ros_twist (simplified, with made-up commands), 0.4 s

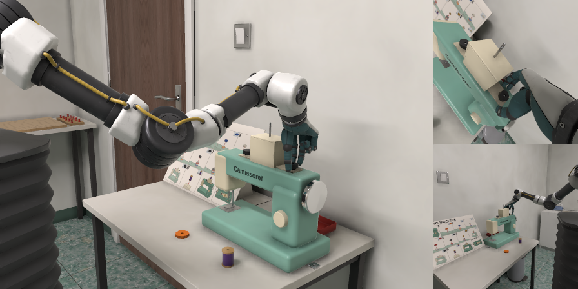R 548 -530 255, 0 0 -100, 100 4 0, 50, tips 15 14 124, 24 79 125, 6 80 125, -10 40 64, -21 39 59. Base. Camera -429 -879 559, 84 49 -24, 51 -86 1

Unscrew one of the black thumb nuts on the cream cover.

twist: {linear: {x: 0.038, y: 0.020, z: 0.003}, angular: {x: 0.00, y: 0.00, z: 0.00}}
gripper: {position: 0.050}
thumb: {thumb_x: 0.000, thumb_y: 0.000, thumb_z: 0.000}
index: {index_x: 0.000, index_y: 0.000, index_z: 0.000}
middle: {middle_x: 0.000, middle_y: 0.000, middle_z: 0.000}
ring: {ring_x: 0.000, ring_y: 0.000, ring_z: 0.003}
little: {little_x: 0.000, little_y: 0.000, little_z: 0.000}
cmd_vel: {linear: {x: 0.000, y: 0.000}, angular: {z: 0.000}}
